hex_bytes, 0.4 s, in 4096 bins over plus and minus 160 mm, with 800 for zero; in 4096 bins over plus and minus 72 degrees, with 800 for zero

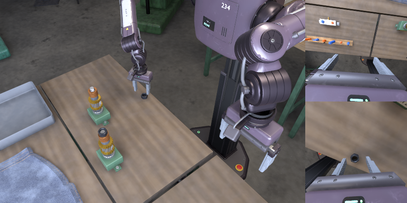R -95 934 980, -1 100 -4, -92 0 40, 60. L 196 546 356, 0 100 0, -61 0 79, 110. Base. Camera 993, -3 72 69, 100 4 0

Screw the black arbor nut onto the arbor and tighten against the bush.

7A07BE8AD8017D77C273F8057FE803800800800000800800800
